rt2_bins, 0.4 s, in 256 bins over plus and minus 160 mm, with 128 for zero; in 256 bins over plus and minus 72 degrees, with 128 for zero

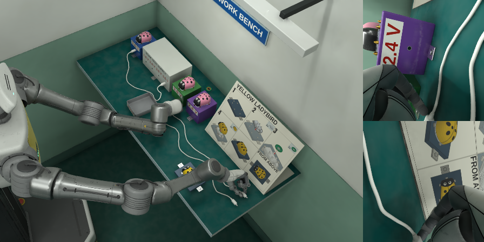R 907 -397 29, 26 -59 -77, 91 41 0, 1, tips 17 38 134, 17 61 135, 7 49 67, -11 47 60. L 763 139 14, -5 64 -77, -100 -8 0, 10, tips 16 -32 134, 16 -70 135, 7 -47 80, -11 -44 71. Base. Camera 276 -1080 1661, 25 55 -80, 94 -34 6

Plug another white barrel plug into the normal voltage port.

0 128 128 128 128 128 128 255 128 128 128 128 128 128 128 128 128 128 128 128 127 128 128 128 128 128 244 129 125 128 129 132 128 128 128 128 128 128 128 128 128 128
